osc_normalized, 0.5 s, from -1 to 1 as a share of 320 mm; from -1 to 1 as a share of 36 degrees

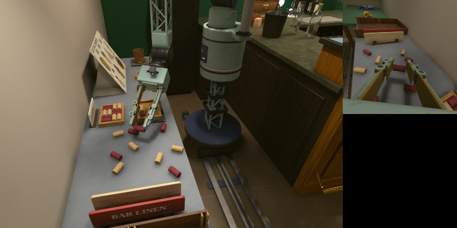R 632 679 105, 41 73 -54, 88 -48 2, 45. Base. Camera 640 1371 625, -16 -80 -58, -98 20 -1

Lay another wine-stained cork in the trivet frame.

[-0.063, -0.401, -0.007, -0.009, 0.004, 0.521, 0.55, 0.000, 0.000, 0.000]
